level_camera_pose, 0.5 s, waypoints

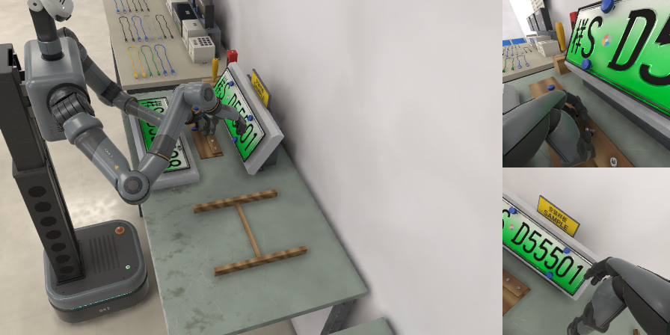R -7 943 1180, -3 100 9, 92 -1 38, 80, tips 17 -2 124, 28 95 125, 6 95 125, -17 95 121. L -84 1186 1457, 50 86 -7, 0 -8 -100, 7, tips 17 -30 108, 25 -63 109, 6 -44 75, -13 -40 66. Base. Camera 1209, 6 69 72, 100 -9 0
R498736545497600509592499538080t500500500i500500500m500500500r500500500 L479796614550586493500492400007t500500500i500500500m500500500r500500500 B500500500

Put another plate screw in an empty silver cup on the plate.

L479797614550586493500492400000t500496500i500505500
